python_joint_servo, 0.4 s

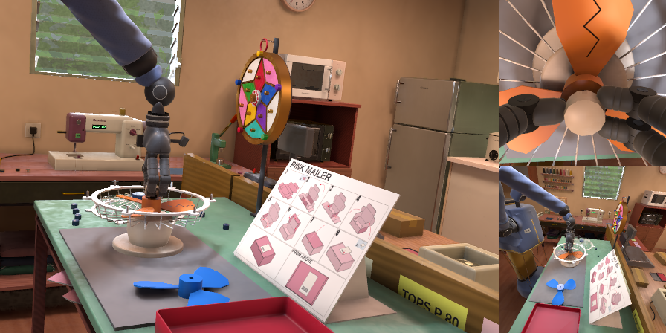R joints 146 17 -141 114 -43 38 -102, 686 -94 1008, 0 0 -100, 18 -98 0, 25, tips 0 -25 158, 15 21 160, -15 23 160. Torso joints 532. Base. Camera 639 -1498 1333, 20 97 -16, 98 -19 10
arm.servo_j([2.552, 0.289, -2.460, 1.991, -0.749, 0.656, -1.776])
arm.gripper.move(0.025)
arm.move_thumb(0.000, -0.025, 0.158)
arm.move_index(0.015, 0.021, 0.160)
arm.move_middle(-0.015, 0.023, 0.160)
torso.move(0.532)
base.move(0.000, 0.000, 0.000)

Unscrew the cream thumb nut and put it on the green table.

arm.servo_j([2.604, 0.230, -2.552, 2.002, -0.620, 0.675, -2.531])
arm.gripper.move(0.010)
arm.move_thumb(0.000, -0.017, 0.155)
arm.move_index(0.015, 0.014, 0.157)
arm.move_middle(-0.015, 0.015, 0.157)
